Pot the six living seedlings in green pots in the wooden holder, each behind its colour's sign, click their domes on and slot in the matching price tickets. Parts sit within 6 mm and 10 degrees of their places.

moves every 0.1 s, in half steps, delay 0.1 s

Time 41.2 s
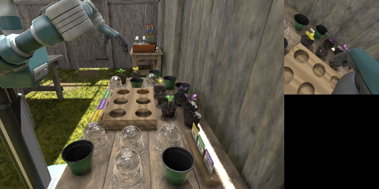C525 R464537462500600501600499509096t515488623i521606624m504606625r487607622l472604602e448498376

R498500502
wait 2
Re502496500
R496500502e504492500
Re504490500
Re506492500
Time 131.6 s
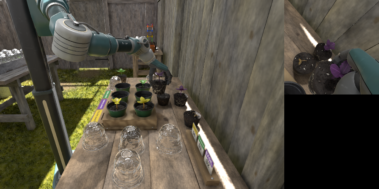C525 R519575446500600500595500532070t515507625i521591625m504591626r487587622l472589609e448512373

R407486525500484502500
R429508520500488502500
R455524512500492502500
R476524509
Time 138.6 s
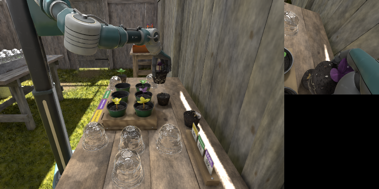C525 R521566457501600500566500575069t515507624i521592626m504591626r487587621l472588610e453507374

R383498488500494500500
R383502488500494500500
R383506488500492502500
R383510488500492502500t501507500
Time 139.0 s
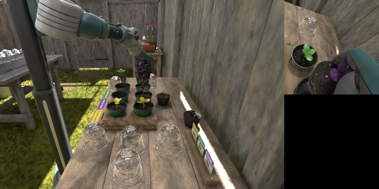C525 R498565454501600500563499578069t515507624i521592626m504591626r487587622l472588610e444495365

R389518488500494502500
R395528490500494502500
R415540491
R444548493498496502500
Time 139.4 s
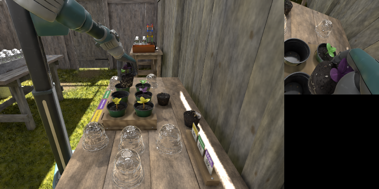C525 R476569451501600500559499581069t516507624i521592626m504591626r487587621l472588610e439484361

R472542498
R490522501
hold
hold
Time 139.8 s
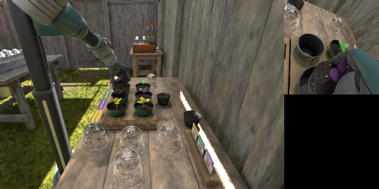C525 R469577450500600500558500582069t516507624i521592626m504591626r487587622l472588610e439486361

R502518508
R507540512
R504556508
R502558504t500505500i500497500m500498500
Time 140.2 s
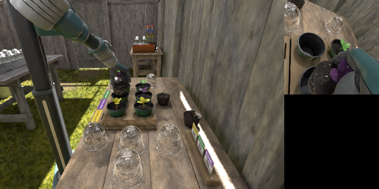C525 R469581451500600500558500582069t516507624i521592626m504591626r487587622l472588610e439491362

R498552502t500502500i500499500m500499500l500501500
R498542502502500498500t500499500i500501500m500501500r500501500
R498524500t500499500i500501500m500502500r500502500l500501500
Rt500498500i500502500m500502500r500503500l500502499
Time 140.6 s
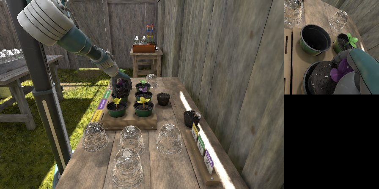C525 R470591451500600500558500582071t516506624i521592626m504591626r487587621l472588610e438499363

Rt500498500i500503500m500503500r500503500l500502499
Rt500493500i500506500m500506500r500507500l500507497
Rt500488500m500508500r500510500l499510496
Rt500489500i500504500m500504500
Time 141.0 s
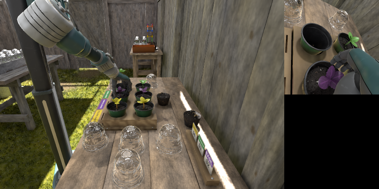C525 R470592451500600500558500582079t515502624i521597626m504595626r487592622l473588609e438500363

Rt500492499i500501500l499507497
Ri500499500l499506497
hold
hold
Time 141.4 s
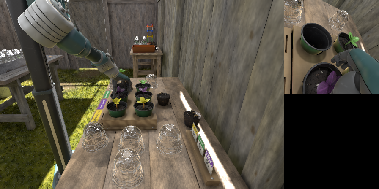C525 R470593451500600500558500582092t515492624i521600626m504600626r487599622l473595607e438500363

R496464504t500495498i500504499m500504499r500505500l500506497
R497432512t500499500m500504500
R494418542500498500500t500501500r500503500l499506497
R490432575500496500500e521526517
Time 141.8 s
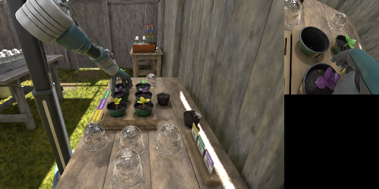C525 R470588451500600500558499582096t515488623i521602625m504602625r487603622l473597606e439496362

R486452603500494500500
R486472613500494500500
R486486617500494500500
R486492617500494500500
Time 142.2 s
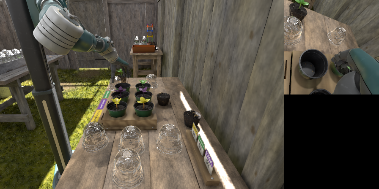C525 R468576470500600500555500583096t516490623i521603625m504604625r487604622l472600604e444509369

R486498617
R484502617500496500500
R486504617500494498500e534576612
R486504617500494498500
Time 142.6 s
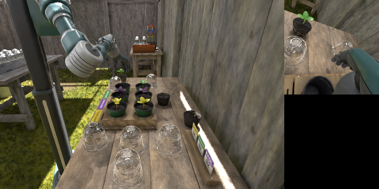C525 R465575490500600500553500585096t515490623i521603625m504604625r487604622l472600604e450532389

R486504617500494500500
R484504617500494500500
R484504615500494500500
R486504615
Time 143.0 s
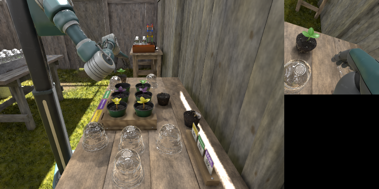C525 R463576517500600500549501587096t515490623i521603625m504604625r487604622l472600604e456543414

R486508617502496500500
R486510617502494500500
R486516613e502502604
R488520603500496498500
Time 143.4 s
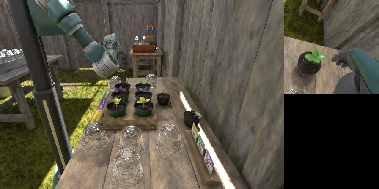C525 R460578540500600500545501589096t515490623i521603625m504604625r487604622l472600604e456548437

R490532579500496498500
R493536550
R495528522
R496510506502500500500
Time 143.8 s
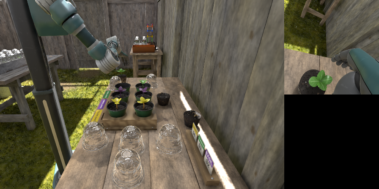C525 R458583556500600499543501590096t515490623i521603625m504604625r487604622l472600604e455548453

hold
hold
hold
R498500500
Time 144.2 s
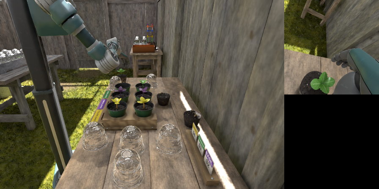C525 R458585558500600500543500590096t515490623i521603625m504604625r487604622l472600604e454548453

hold
R498502500
hold
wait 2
R496526498
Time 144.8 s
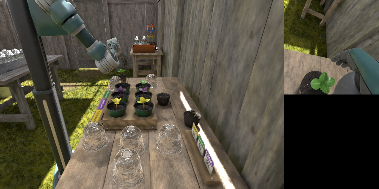C525 R458585558500600500543500590096t515490623i521603625m504604625r487604622l472600604e454548453

R496552496
R496572496
R498572500t500507501i500495501m500498500r500497500l500497502
R496566500t500512501i500489501m500492500r500492500l500492504
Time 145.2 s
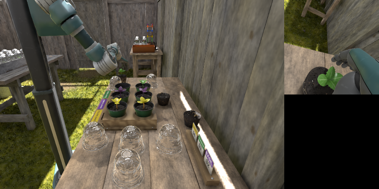C525 R458595557500600500543500590096t516490623i521603625m504604625r487604622l472600605e452550452

R498552500t499515501i500487501m500488500r500488500l500490504
R498530500i500489500m500488500r500488500
Rt500504500i500497500m500495500r500495500
Rt500498500i500503500m500495500r500496500
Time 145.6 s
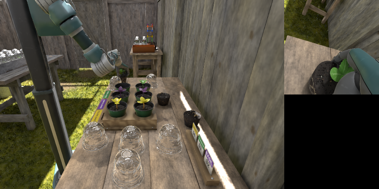C525 R458604557500600500543500590072t515504625i521590626m504592625r487592622l472590609e449552451

Rt501505500i500499500m501500500r500496500l500498500
Rt500509500i500496500m500499500
hold
Rm500497500r500499500
Ri499495500r500499500l500499500
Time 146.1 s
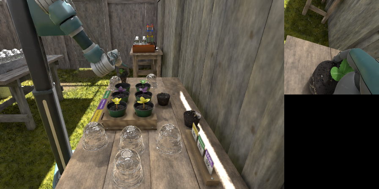C525 R458605557500600500543500590069t515506624i521591626m504590625r487586622l472588609e448552451

hold
R498480500
R498448498e520488497
R501416490e530482490
R503400474e535480478
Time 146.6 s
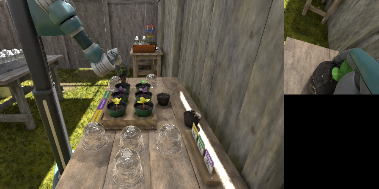C525 R458600557500600500543500590068t515506624i521590625m504589626r487585622l472587609e450551451

R505402450
R506412430
R511432411
R513448401
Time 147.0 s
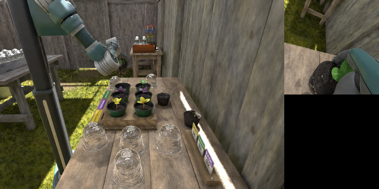C525 R459582548500600500543500590068t515506624i521590625m504589626r487585622l472587609e456548444

R514466393
R514478389
R514490387e501466380
R514494387
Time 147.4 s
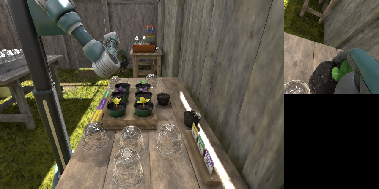C525 R462574530500600500543500590068t515506624i521590625m504589626r487585622l472587609e458545424

R514498389
R514500389
R514502391
R514504395
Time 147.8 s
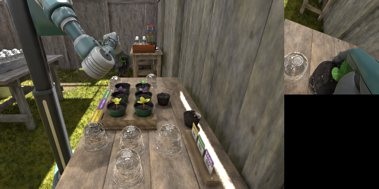C525 R466573504500600500543500590068t515506624i521590625m504589626r487585622l472587609e456535399

R511512411
R508520431
R504520460
R501510482
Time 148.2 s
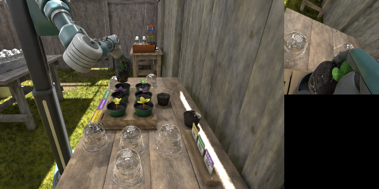C525 R469576485500600500543500590068t515506624i521590625m504589626r487585622l472587609e450523381

R500502498
hold
hold
R496532504
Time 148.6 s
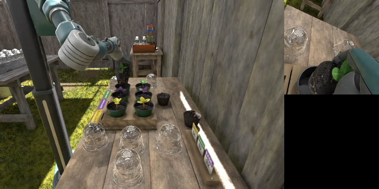C525 R470577483500600500543500590068t515506624i521590625m504589626r487585622l472587609e449521379

R494564508t501505500i500497500
R494578508t500502500i500499500m500499500
R496564506t500499500i500501500m500501500r500501500
R498540502t500499500i500501500m500502500r500502500l500502500
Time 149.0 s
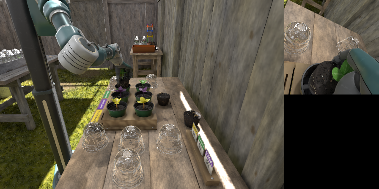C525 R469587484499600500543501590069t515506624i521590625m504589626r487585622l472587609e447525381

Rt500498500i500502500m500502500r500503500l500501500
R496504498500500498500t500498500i500503500m500503500r500503500l500503500
R496502500t500493500i500506500m500506500r500507500l500505499
Rt500489500i500507500m500510500r500511500l500510496
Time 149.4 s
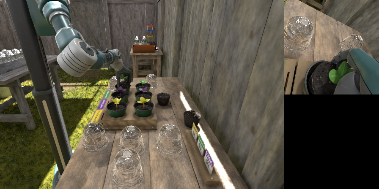C525 R469592484500600500543500590073t515504624i521592625m504591625r487588622l472588609e446527382

Rt500489499r500510500l500509496
Rt500492499m500503500l500506497
Rm500499500
hold
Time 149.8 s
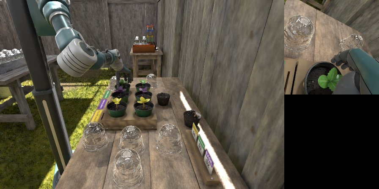C525 R469592484500600500543500590093t515493624i521600625m504601625r487599622l472597606e446528382

Rt500503501
R498482502t500498499i500506499m500507500r500507500l500506497
R498450502e518474491
R491428519500498500500l499506497
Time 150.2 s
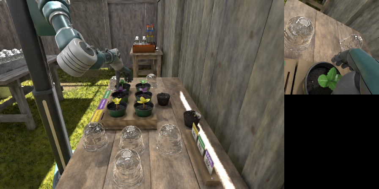C525 R469590484500600500543500590096t515490624i521604625m504604626r487604622l473600605e446527382

R478428543500494500500
R464452574500490500500
R457482590500488500500
R453508599500488500500
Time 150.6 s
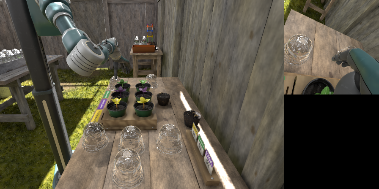C525 R465578494500600500539499592096t515488623i521606624m504607625r487607622l472604602e451528386

R455522599500488500500
R455528597500488500500
R457530592500488500500
R462530578500490500500
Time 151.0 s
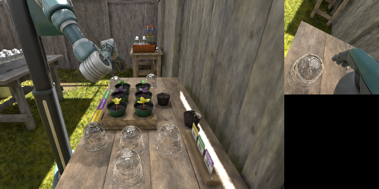C525 R456583513500600500531500595096t515488623i521606624m504607625r487607622l472604602e453542405

R471530560500492500500
R482524535
R491512517
hold
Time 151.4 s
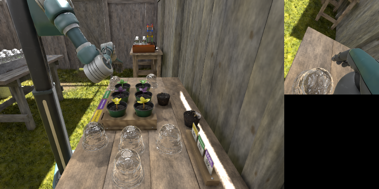C525 R451588524500600500526500597096t515488623i521606624m504607625r487607622l472604602e452548418

R498500500
hold
hold
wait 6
R498524502
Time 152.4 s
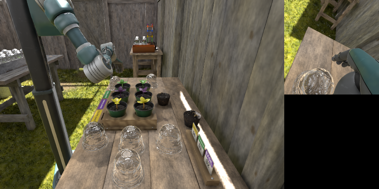C525 R451588524500600500526500596096t515488623i521606624m504607625r487607622l472604602e451548418

R498550504
R496568504e486508499
R496568502t500509502i500498501m500497500r500497500l500498501e488508499
R498560502t500511502i500492501m500491500r500492500l501494503
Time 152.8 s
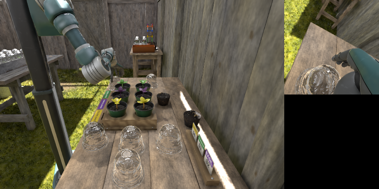C525 R451598524500600500526500597096t515488623i521606624m504607625r487607622l472604602e449549418

R498550500t500510501i500489501m500488500r500489500l501493504
R496528502t500506500i500489500m500488500r500489500l500496502
Rt500502500i500501500m500502500r500496500l500496502
Rt501503501
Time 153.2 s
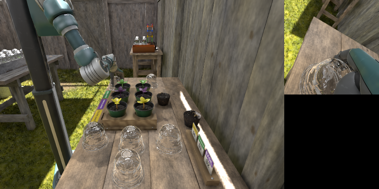C525 R451606525500600500526500597084t514497624i521596625m504596625r487594622l473596607e447551418

R498506498
Rt501505501i500497500m500498500r500498500l500499501
hold
hold
hold
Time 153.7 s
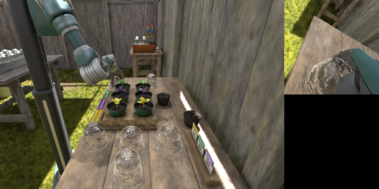C525 R451606524500600500526500597085t515498624i521598625m504599625r487593622l472593608e447551418

R498466500
R500430498
R502400494
R503392486
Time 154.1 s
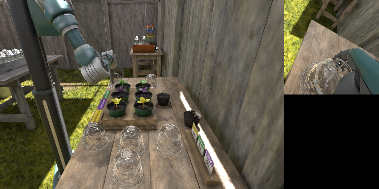C525 R451598524500600500526500597085t515498624i521598625m504598625r487592622l472593608e449550418

R510390471
R516398457
R525414437
R532432420e526436420
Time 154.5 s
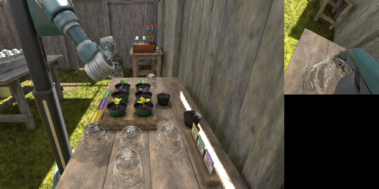C525 R453579519500600500526500596084t515499625i521597625m504598625r487592622l472593608e455544414

R537456408
R541476402
R541490402
R539498408t499503500i500498501
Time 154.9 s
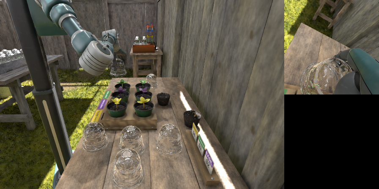C525 R462569498500600500526500596084t515499625i521597625m504598625r487592622l472593608e457531395

R532510428
R521522449
R511518475
hold
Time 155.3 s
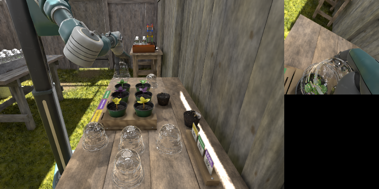C525 R469571484500600500526500596084t514499624i521597626m504598625r487592622l472593608e453518380

R498500502500500498500
hold
hold
hold
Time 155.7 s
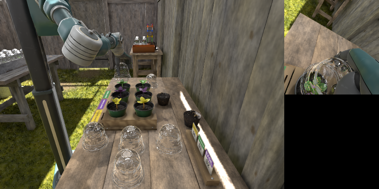C525 R469571484500600500526500596085t514498624i521598626m504598625r487592622l472593608e452517379

R495520490510500495500
R493538480520500491500
R490546472522500491500
R491540478520500491500
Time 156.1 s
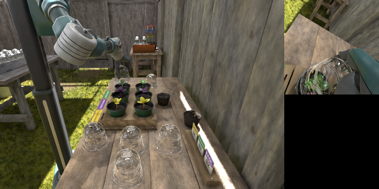C525 R469575483503600506526493596086t514498624i521598625m504599625r487592622l472594608e449516375

R493534488514500493500
R496528498506500498500
R501514510500500500500t501505501
R503506518494500502500
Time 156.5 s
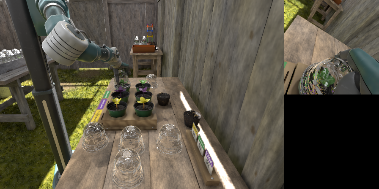C525 R468583480507598516525483595086t514497624i521598625m504599625r487592622l472594608e444515372

R503504520488500503500
R501508518482500505500
R499510514478500505500
R501512512478500505500
